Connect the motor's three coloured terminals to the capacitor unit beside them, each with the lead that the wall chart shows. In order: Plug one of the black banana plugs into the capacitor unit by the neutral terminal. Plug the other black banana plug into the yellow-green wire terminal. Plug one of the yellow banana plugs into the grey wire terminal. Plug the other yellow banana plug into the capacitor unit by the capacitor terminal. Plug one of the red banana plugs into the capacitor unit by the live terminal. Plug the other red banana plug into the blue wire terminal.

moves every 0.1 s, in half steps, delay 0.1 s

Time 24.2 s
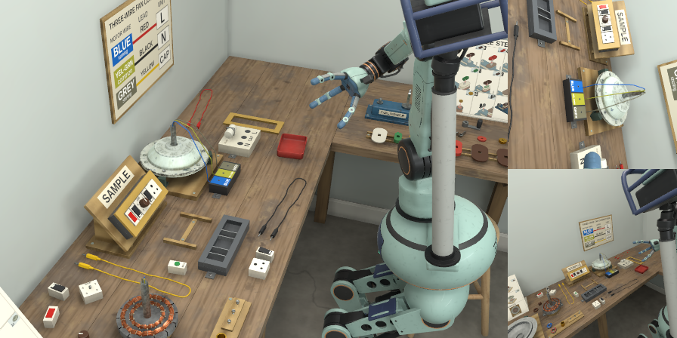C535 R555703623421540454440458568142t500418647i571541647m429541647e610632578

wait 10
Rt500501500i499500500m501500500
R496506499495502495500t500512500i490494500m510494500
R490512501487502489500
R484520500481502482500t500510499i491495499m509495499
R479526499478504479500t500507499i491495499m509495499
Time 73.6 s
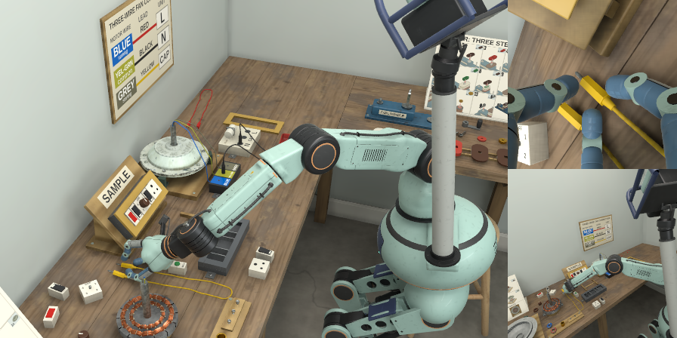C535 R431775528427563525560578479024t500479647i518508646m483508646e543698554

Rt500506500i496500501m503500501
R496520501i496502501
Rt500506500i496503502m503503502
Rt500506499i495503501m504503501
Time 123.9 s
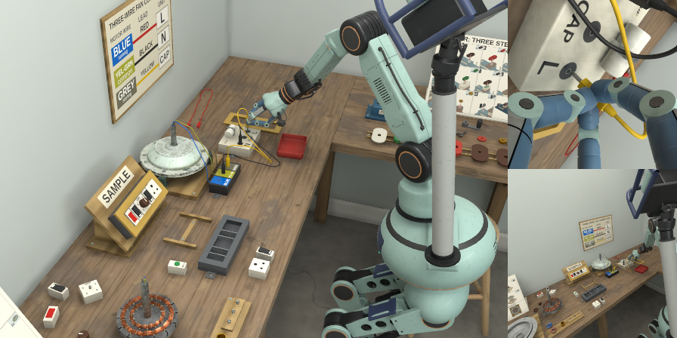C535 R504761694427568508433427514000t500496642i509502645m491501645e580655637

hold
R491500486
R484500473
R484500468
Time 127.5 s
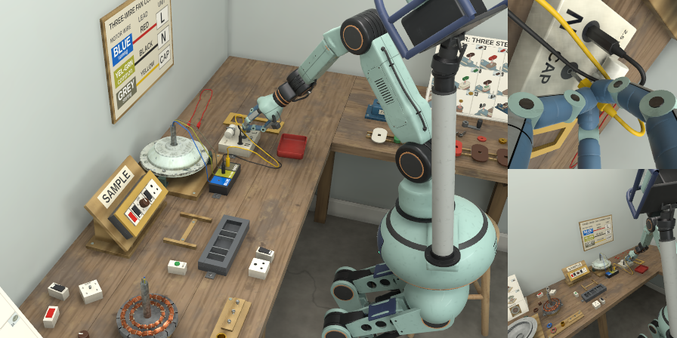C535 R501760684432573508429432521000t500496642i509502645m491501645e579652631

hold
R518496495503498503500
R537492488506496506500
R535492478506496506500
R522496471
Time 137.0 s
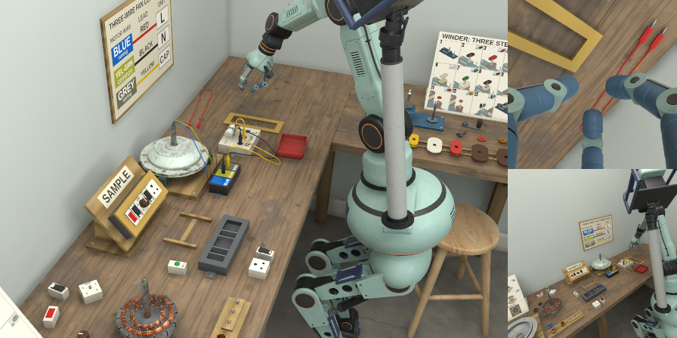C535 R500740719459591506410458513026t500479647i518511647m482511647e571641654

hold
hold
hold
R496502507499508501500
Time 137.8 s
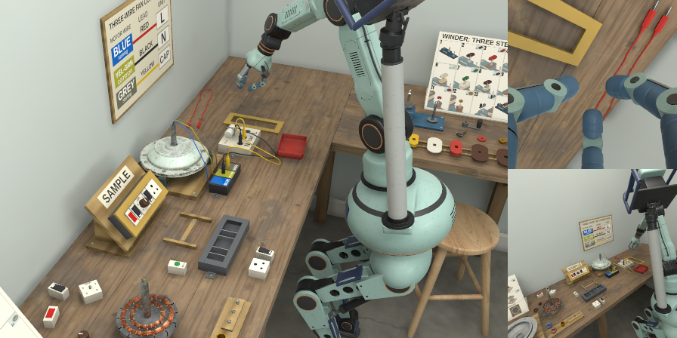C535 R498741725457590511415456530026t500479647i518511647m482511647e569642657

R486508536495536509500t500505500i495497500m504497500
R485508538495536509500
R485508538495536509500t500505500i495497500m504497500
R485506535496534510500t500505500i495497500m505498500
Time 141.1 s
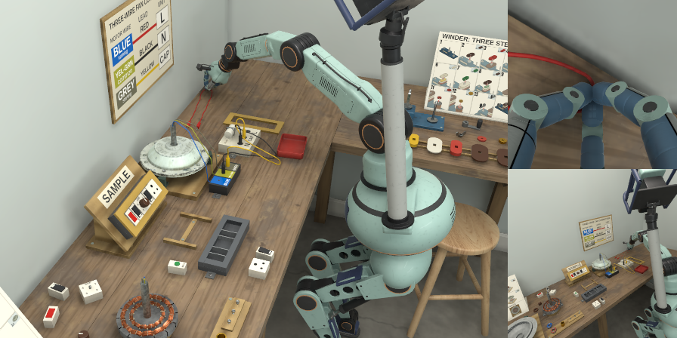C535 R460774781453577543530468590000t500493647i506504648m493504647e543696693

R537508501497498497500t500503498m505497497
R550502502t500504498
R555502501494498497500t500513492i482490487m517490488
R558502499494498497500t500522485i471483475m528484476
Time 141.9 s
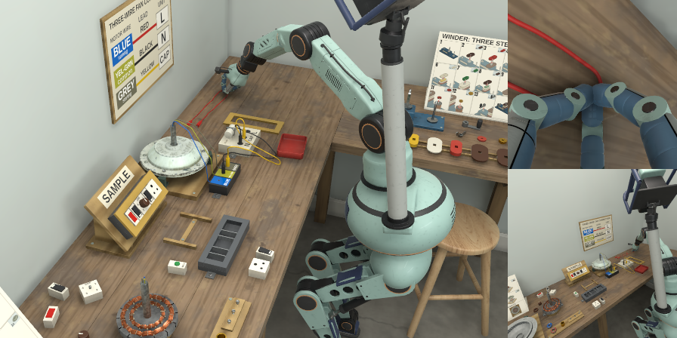C535 R481776780455580539527471592000t500494646i505503647m495503646e552682693

R563500484
R561500483496498496500
R561500483496498496500
R560500481494498497500
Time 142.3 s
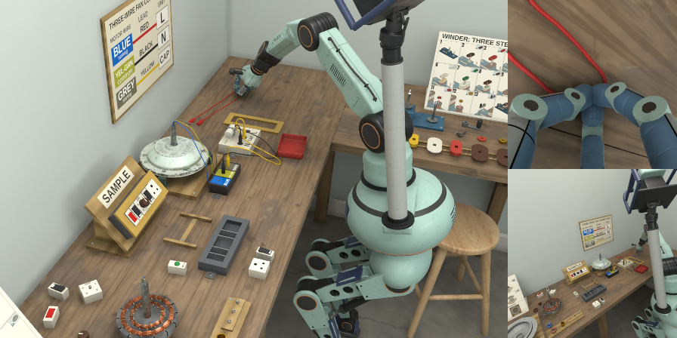C535 R495776777456582536525473593000t500495646i505503647m495503646e557674692

R563500481494500497500
R559500483496500496500
R550498486497498497500
R524490489
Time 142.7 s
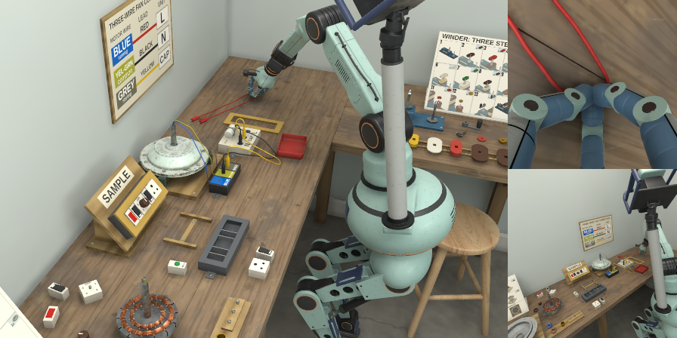C535 R508776773457584533524476594000t500495646i505503647m495503646e562668690

R500478492499500499500
R485468492
R485464492499500499500t500525483i468481470
R485464489492502500500t500516489i477486480m522487481
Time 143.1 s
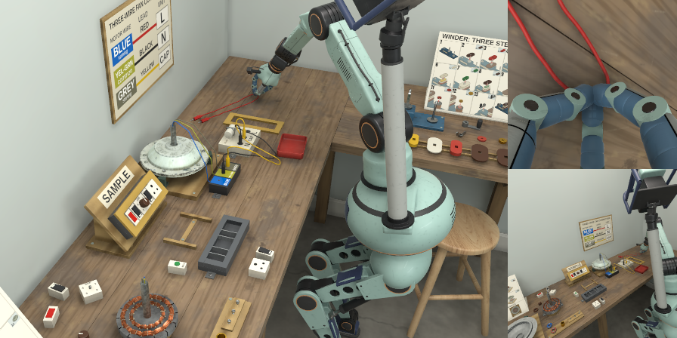C535 R508771771457585532524476594000t500495646i505503647m495503646e563665687

R484464482485506505500t500498497i497498494m503498495
R479458476478510507500t500485501i512507500m488506500
R474452469472512507500t500485501i514509501m486508501
R470456465468514506500i512508502m488507502
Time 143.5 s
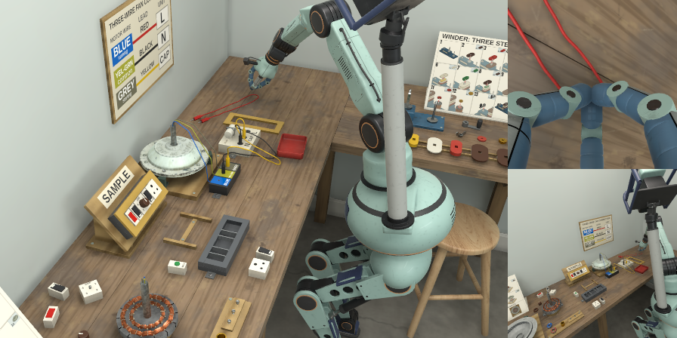C535 R504762766456587523530490595008t500486645i509505645m490505645e563662684

R467468465468514506500
R466484463468514506500t500499500i502501500
R467498465469512504500
R466506463469512504500
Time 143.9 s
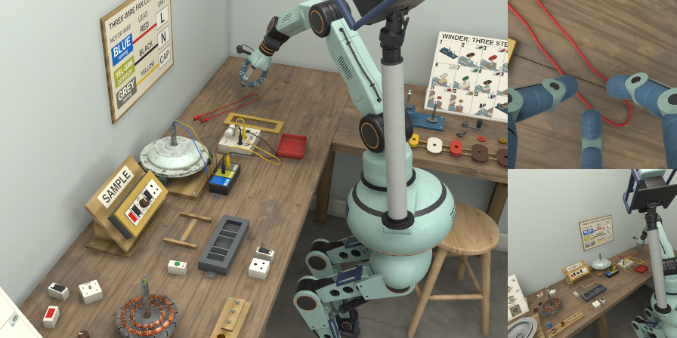C535 R497756758454588507540514591027t500478646i519511647m481510646e562663685

R464510465469514504500t500501500m501500500
R464510465469514504500
R464510462468514503500
R464510462467512500500
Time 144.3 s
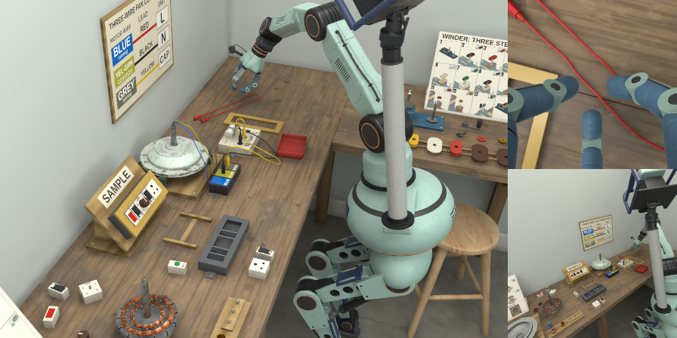C535 R489758749451587491548535580027t500479646i519511647m481510646e558668687

R466510463467512500500
R466510463469512502500
R466510463467512500500
R464510465469512499500
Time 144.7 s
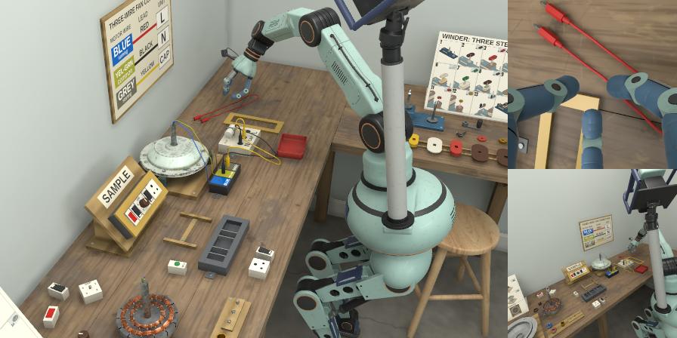C535 R481760740450583475555553564026t500479646i519511647m482510646e555674689

R467510468472512499500
R475508472476510497500
R482504481483506498500
R490502491492502500500
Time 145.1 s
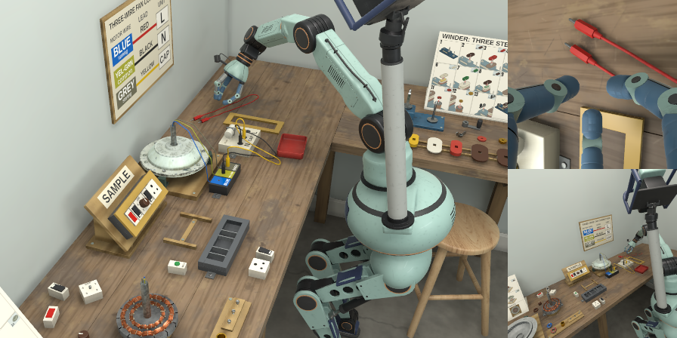C535 R475761733449578463561563548026t500479646i519511647m482510646e552680691

hold
hold
hold
R485516489493500507500
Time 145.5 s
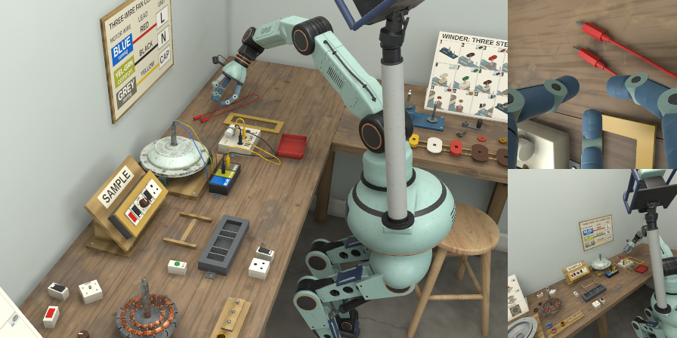C535 R474761733449577461561564547026t500479646i519511647m482510646e552680691

R469532477489500515500
R460544472487500518500
R459546471485502519500
R471546479489502515500
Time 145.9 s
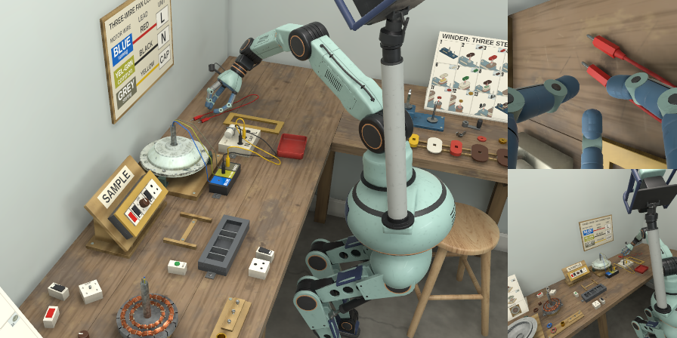C535 R466770727440566455553575540026t500479646i519511647m482510646e548688693

R482542487495500509500
R493536493
R497528497
R499520499i500502501
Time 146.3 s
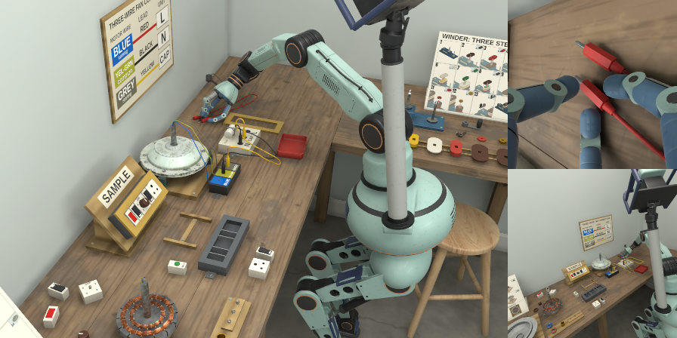C535 R464776725438563453550578538023t500479646i518506645m482506645e547693694

R497516497t500504500i497502501m504502501
R496514496
Rt500504500i496504502m504504502
Rt500504500i496504502m504504502
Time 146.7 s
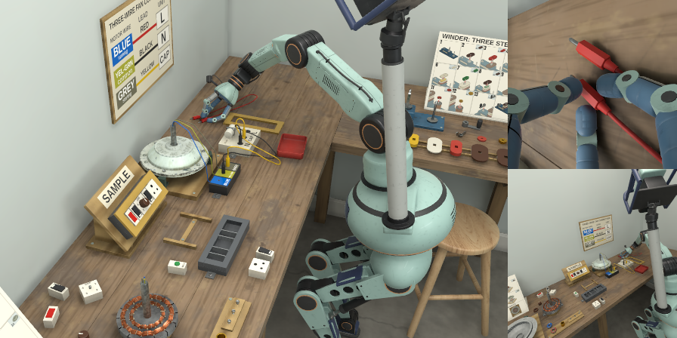C535 R464777725437563454550578538016t500483646i516503645m485502645e547693694

Rt500504500i496504502m504504502
Rt500504500i495504501m505503501
Rt500504500i495503501m505503501
Rt500504500i499506501m501506501
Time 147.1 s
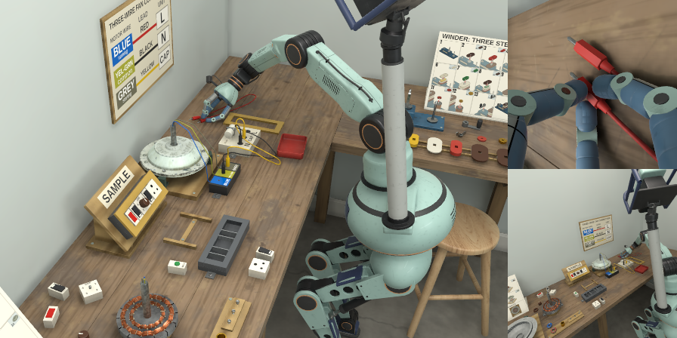C535 R463777725437563454550578538009t500488647i513501646m488501646e547693694

Rt500501500i497505501m502505501
Rt500506497i490501497m509501497
hold
hold
hold
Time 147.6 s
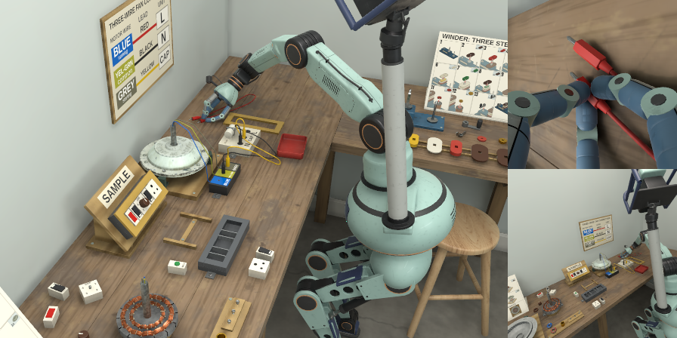C535 R463777725437563453550578538006t500489646i512500646m489501645e547693694

R500496497
R500480497
R503462503m509499496
R509450508t500503499i491499496m509498496
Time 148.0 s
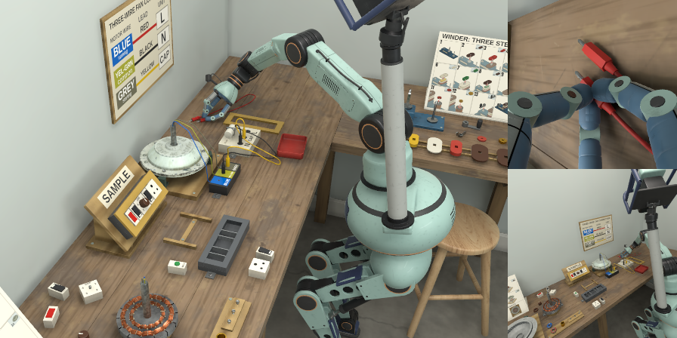C535 R463773725438563453550578538002t500492645i510502646m491503646e547690694

R512448511t500504498i490498495m510497495
R509460508t500505498i489497495m511496495
R506476505t500505498i488497494m512496494
R503492503t500505497i487496493m513495493
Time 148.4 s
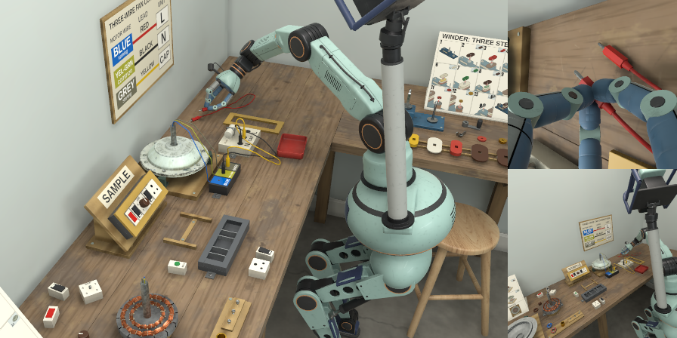C535 R465764727438563453550578538001t500494645i510502646m491503646e549686693

Rt500506496i486495492m514495492
Rt500500499i493500497m507499497
Rt500498501i496501499m504500499
R507494501506496503500
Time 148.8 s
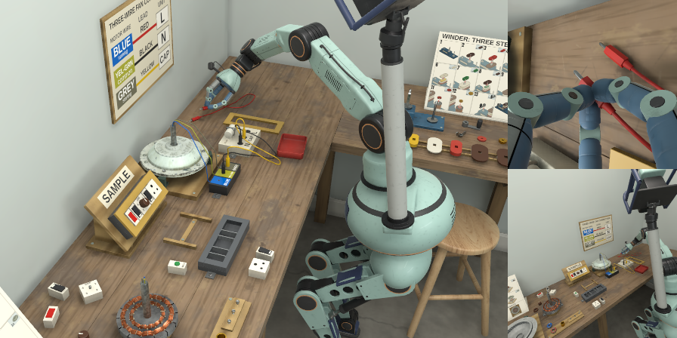C535 R466764727438563453550578538002t500493645i510503646m491503646e549686693

R517488499513492506500m504500498
R527480497520488510500t500504498i491497495m510497495
R532474497526484513500t500513492i480491486m521491486
R535472500529482513500t500513492i479490485m521490485
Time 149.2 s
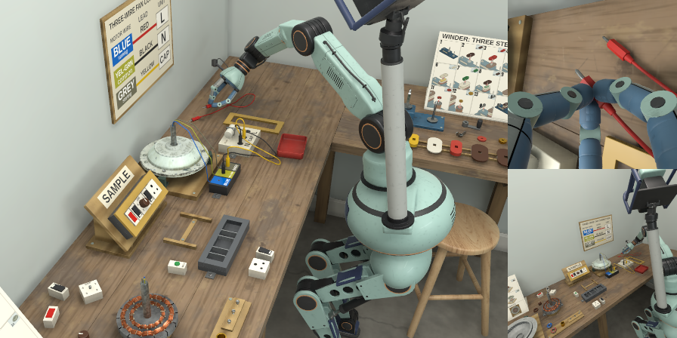C535 R471760727437565457540575553001t500494644i510503646m491503646e552678690

R535472500529480513500t500506497i485495492m515494492
R537470498529480513500m515495491
R537470498529480513500t500513492i476490484m524489483
R537472498527480511500t500514491i475489482m525489482
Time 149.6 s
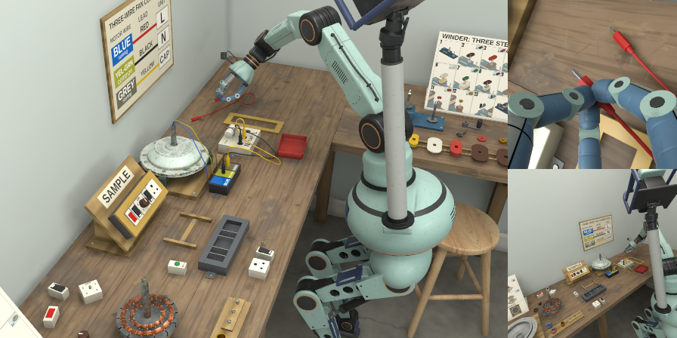C535 R479754727436567463524563574000t500495644i509502646m491502646e557668686

R535472500529480510500t500515491m526488481
R535472500529480510500t500515491i474488481m527488480
R537472498529480510500t500515490i473488480m528488479
R538472497529478510500t500516489i472487478m529487477
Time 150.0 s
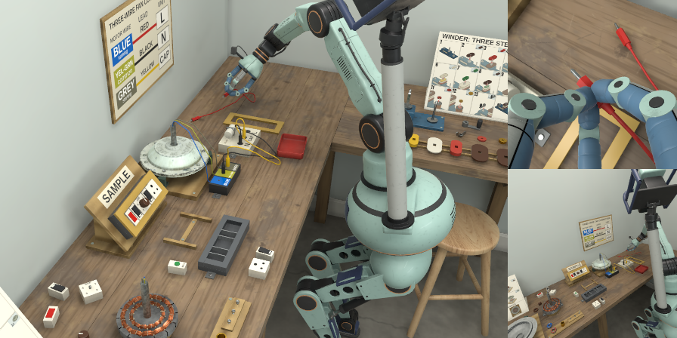C535 R487748727435570469507546588000t500496643i509502646m491502646e562659681

R535474497529478510500
R534476495529480510500t500517488i471486476m530486475
R534480493530480508500i470486475m531486474
R532486488529478507500t500518487i469486474m532485473
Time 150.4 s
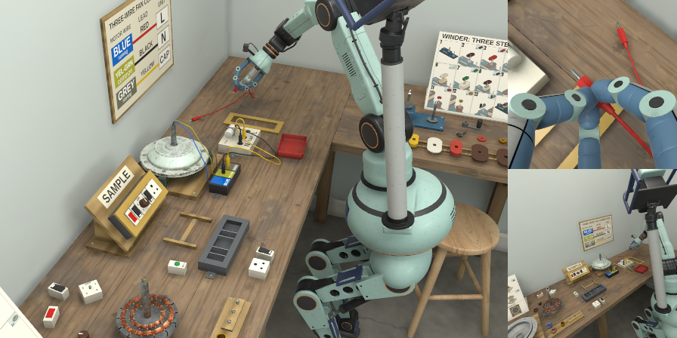C535 R495742726434571475490525596000t500496643i509502646m491502646e567652675

R531488487529478507500
R529492483529480507500
R527498479530480506500t500518487
R524502476530478506500
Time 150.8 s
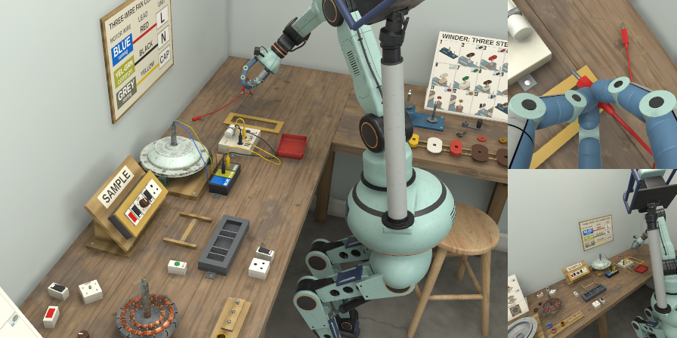C535 R501741723434572481474502596000t500497643i509502646m491502646e571647669

R523506475530478506500
R523508472529478504500
R523510469529478504500
R523512469529478504500
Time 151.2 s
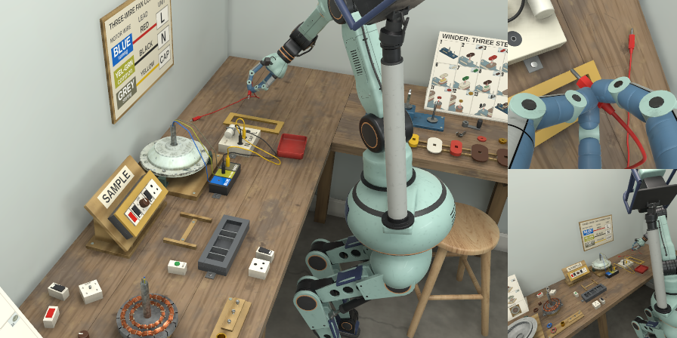C535 R507743717434573486459479589000t500497643i509502646m491502646e573643662

R523512469531478504500
R520512469531478504500
R520514469530478503500
R523514469528480501500
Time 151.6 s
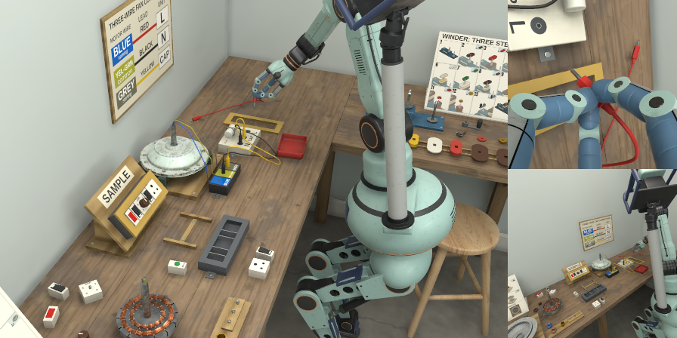C535 R511746710433574493446458573000t500497643i509502646m491502646e576639656

R523512469528480501500
R523510469530478500500
R520512469530478500500
R514516470530478500500
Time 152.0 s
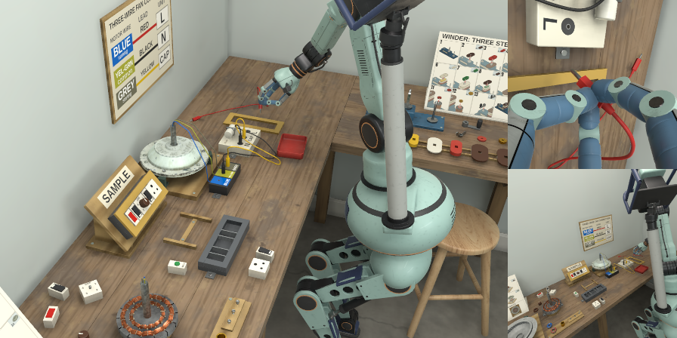C535 R516748704433574499436443552000t500497643i509502646m491502646e578637650

R504518471530480500500
R486520474527480500500i469485473
R470522476524482500500
R459528477523484499500
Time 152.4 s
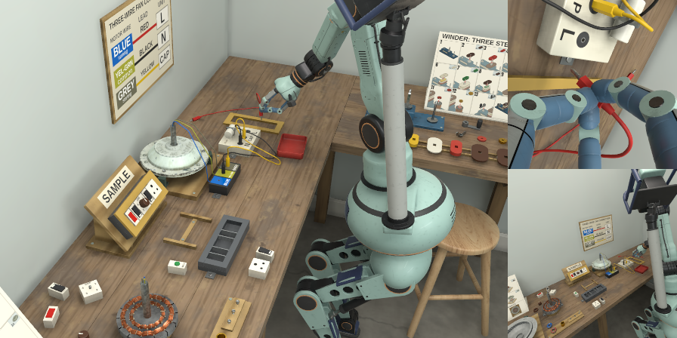C535 R514753698433574504430435530000t500497643i509502646m491502646e577637648

R455528478520486499500
R458524481517488499500
R467518486514490499500
R481510491508494500500
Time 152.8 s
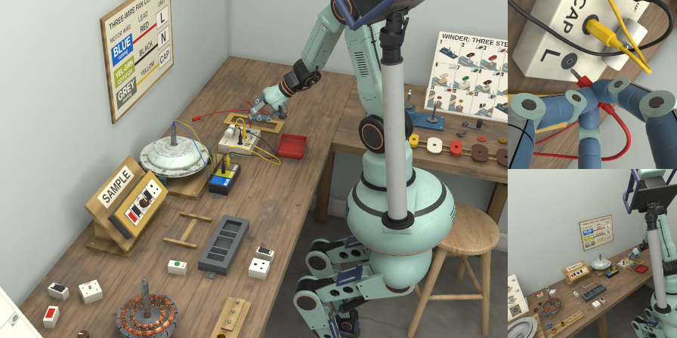C535 R505758694433574508427433514000t500497643i509502646m491502646e573639650

hold
hold
hold
R501502501503498506500
R503502503505496510500
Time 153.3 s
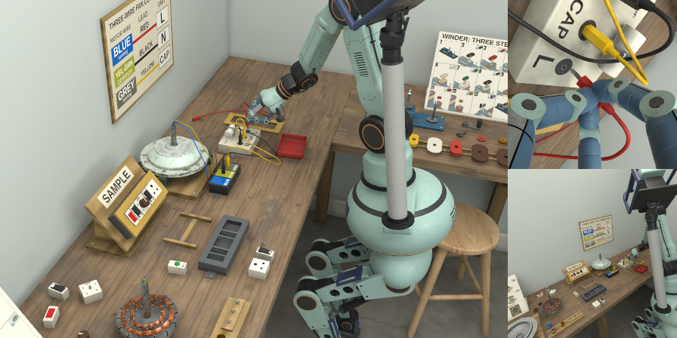C535 R504758693432573508428432512000t500497643i509502646m491502646e572639650

R503502503505496513500
R503504503505498513500
R504504504505498510500
R503502503503496508500
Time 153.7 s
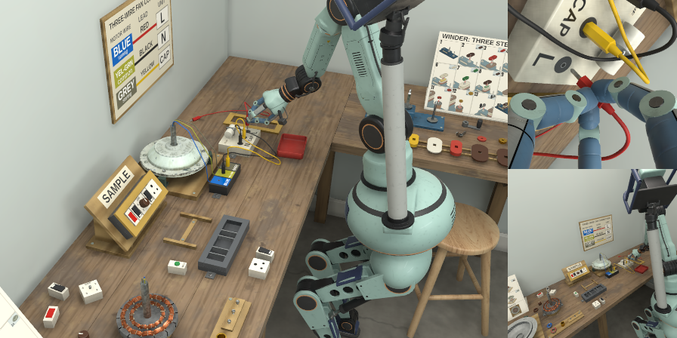C535 R505759694426567509434426508000t500497643i509502646m491502646e571640653

R503502500503498506500
hold
hold
hold
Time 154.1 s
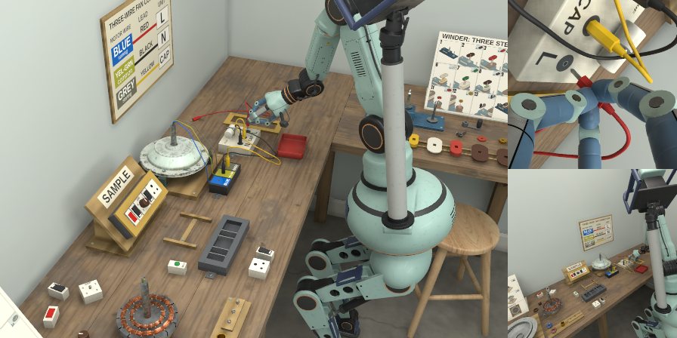C535 R505759694424565509436424506000t500497643i509502646m491502646e570641654

R499508501
R499516501
R499514501
R500512500
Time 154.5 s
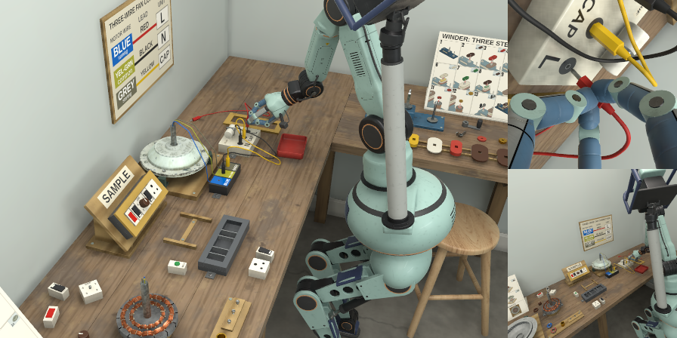C535 R505761694424565509436424506000t500497643i509502646m491502646e569642656

R501514499
R501518499
R501518501
R501520501
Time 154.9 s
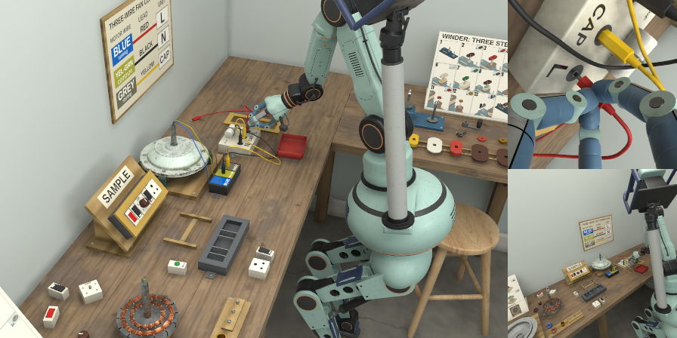C535 R505764694424564509436424506000t500497642i509502646m491502646e567644659

R503522500
R500524500
R499520499
R500512500
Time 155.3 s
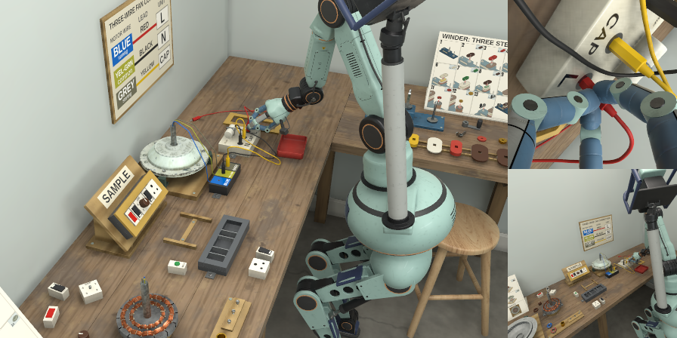C535 R506767694423564509437423505000t500499642i509504646m491504646e566645661

R499508501i469483473
R497502500
hold
hold
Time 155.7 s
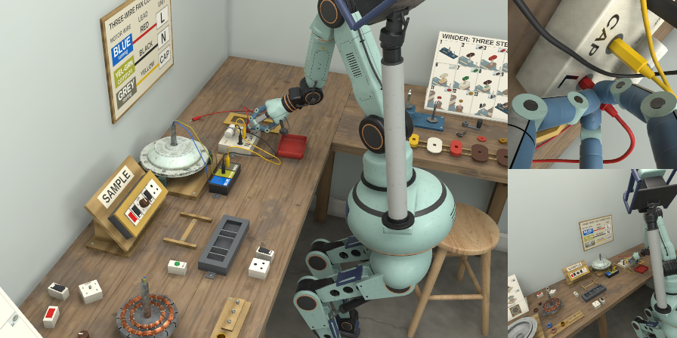C535 R506766694424564509436423506000t500499642i509504646m491503646e566645660

R499498501
R499496501
hold
hold
